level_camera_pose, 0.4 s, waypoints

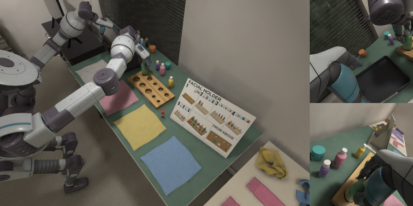R -86 928 1064, 0 100 0, 76 0 -65, 35, tips 22 28 153, 30 83 155, 6 84 154. L -345 813 1235, 0 100 0, -91 0 -42, 119, tips 22 14 152, 30 -130 154, 6 -130 154. Base. Camera 1054, -1 80 60, 100 1 0
R479732516500600500576500435035t500500500i500500500m500500500 L414703559500600500409500458119t500500500i500500500m500500500 B500500500

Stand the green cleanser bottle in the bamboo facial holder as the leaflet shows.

R479733516500600500576500435020t501515497i500490497m500496498
